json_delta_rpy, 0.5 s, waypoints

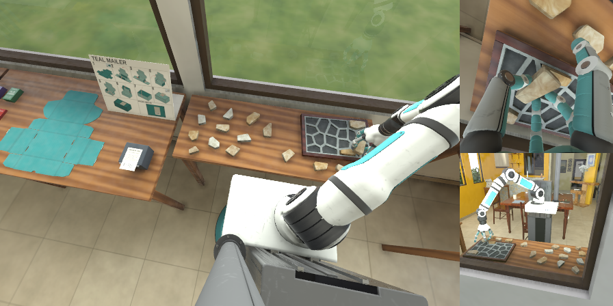R 496 -389 80, 0 1 -100, 44 90 1, 33, tips 0 -26 147, 89 -29 145, 14 20 146, -14 19 146, -89 -29 145. Base. Camera 0 194 895, 38 7 -92, 17 -98 0

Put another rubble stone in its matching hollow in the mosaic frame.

{"arm": {"position": {"x": 9.3, "y": -64.0, "z": -26.0}, "rotation": {"roll": -0.3, "pitch": -0.1, "yaw": 19.7}, "grip": 0.11, "thumb": {"thumb_x": 0.0, "thumb_y": 19.5, "thumb_z": -10.0}, "index": {"index_x": 0.4, "index_y": -0.4, "index_z": 0.0}, "middle": {"middle_x": -1.9, "middle_y": -14.5, "middle_z": -6.6}, "ring": {"ring_x": 1.0, "ring_y": -14.0, "ring_z": -6.0}, "little": {"little_x": 0.3, "little_y": 0.1, "little_z": 0.2}}, "base": {"forward": 0.0, "left": 0.1, "turn_left": 0.0}}
